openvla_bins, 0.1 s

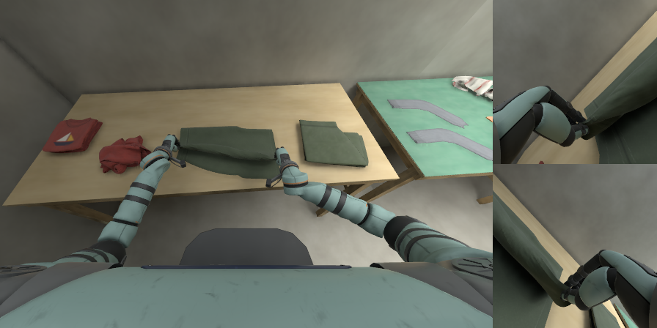R 128 -30 691, -3 3 100, -6 -100 3, 0, tips 13 26 104, 18 38 104, 3 40 106. L -312 -89 745, -4 3 100, 6 100 -3, 0, tips 14 -27 103, 18 -38 104, 3 -35 104. Base. Head 0 56. Camera 656, 0 -52 -85

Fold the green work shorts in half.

128 130 129 129 128 128 0 128 128 128 128 128 128 128 128 128 128 129 129 129 128 128 1 128 128 128 128 128 128 128 128 128 128 128 128 128 128
